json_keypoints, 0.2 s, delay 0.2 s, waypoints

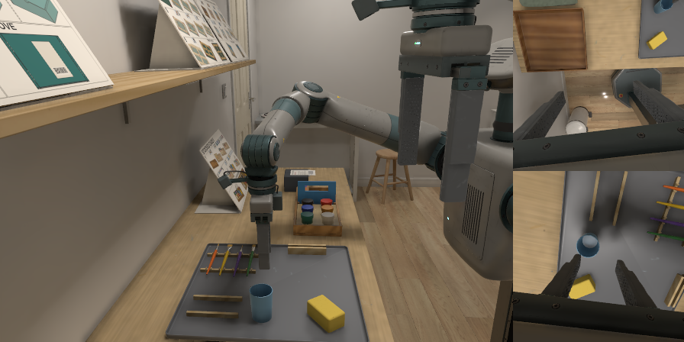R 604 34 157, -1 -1 -100, -5 -100 1, 65. L 395 397 476, 0 0 -100, 0 -100 0, 128. Base. Camera 594 861 627, 3 -95 -30, -100 -2 -4
{"right": {"points": [604.8, 34.7, 277.1, 605.7, 76.4, 156.8, 601.5, -9.0, 157.5]}, "left": {"points": [395.1, 397.4, 596.0, 394.9, 323.3, 476.1, 394.9, 471.3, 475.9]}, "base": [0.0, 0.0, 0.000]}

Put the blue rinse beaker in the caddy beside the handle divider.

{"right": {"points": [614.0, 60.3, 221.3, 615.7, 104.7, 101.5, 612.1, 17.1, 101.2]}, "left": {"points": [395.3, 396.8, 596.0, 395.2, 322.8, 476.1, 395.2, 470.8, 476.0]}, "base": [-0.1, 0.1, 0.001]}
